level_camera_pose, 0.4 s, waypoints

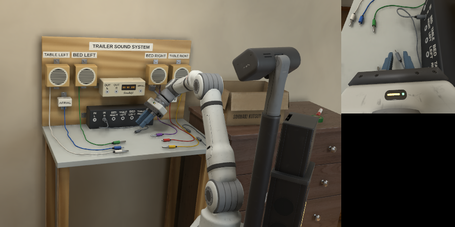R -78 639 1800, -63 70 -32, -52 -8 85, 28. Base. Camera 686, 3 31 95, 100 -9 0
R481660700437570468448492585028 B500500500

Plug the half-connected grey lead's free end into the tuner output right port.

R480667700
